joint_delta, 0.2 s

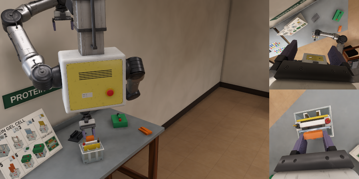R joints 48 16 -101 101 77 -80 -95, 218 3 134, -53 -2 -85, -5 100 1, 49. L joints 131 23 -94 85 127 -105 66, 460 81 781, 1 0 -100, 0 -100 0, 94. Torso joints 540. Base. Camera -1279 226 1069, 87 -31 -38, -33 -94 1

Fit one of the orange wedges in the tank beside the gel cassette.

R489495494473491511483490 B500500500
